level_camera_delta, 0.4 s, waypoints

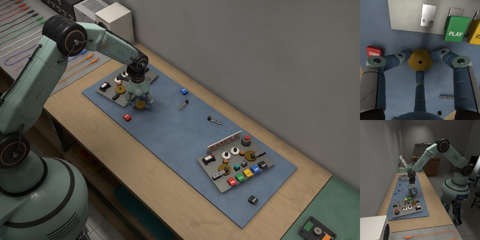R -151 1202 1083, 0 100 0, 86 0 51, 42, tips 0 -28 146, 25 15 147, -26 15 147. Base. Camera 2085, 1 77 64, 100 -2 0

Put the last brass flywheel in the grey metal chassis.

R494443539500547501485t500512495i483491493m517490492 B500500500
